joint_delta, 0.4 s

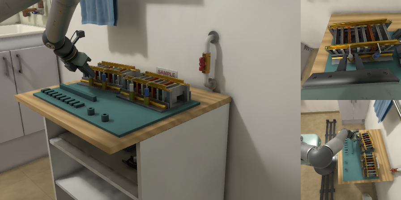R joints -149 -61 -118 124 47 -50 107, 581 164 68, 67 14 -73, 19 -98 -1, 24. Torso joints 456. Base. Camera -70 -950 400, 62 71 -34, 75 -66 -2

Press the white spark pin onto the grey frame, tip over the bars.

R532553543542548503494500 B500500500
